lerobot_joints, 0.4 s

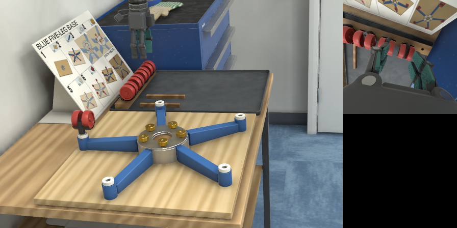R joints 118 11 -29 65 26 -55 148, 893 -578 138, 5 -1 -100, -10 -100 0, 60. Torso joints 624. Base. Camera 481 1058 657, 18 -89 -42, -98 -15 -10
{"j1.pos": 117.8, "j2.pos": 10.5, "j3.pos": -28.8, "j4.pos": 64.5, "j5.pos": 26.3, "j6.pos": -54.8, "j7.pos": 147.6, "grip.pos": 53, "t1.pos": 623.9, "forward.pos": 0.0, "left.pos": 0.0, "turn_left.pos": 0.0}

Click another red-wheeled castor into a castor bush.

{"j1.pos": 116.1, "j2.pos": 12.2, "j3.pos": -28.9, "j4.pos": 63.3, "j5.pos": 26.5, "j6.pos": -53.8, "j7.pos": 146.9, "grip.pos": 53, "t1.pos": 624.0, "forward.pos": 0.0, "left.pos": 0.0, "turn_left.pos": 0.0}
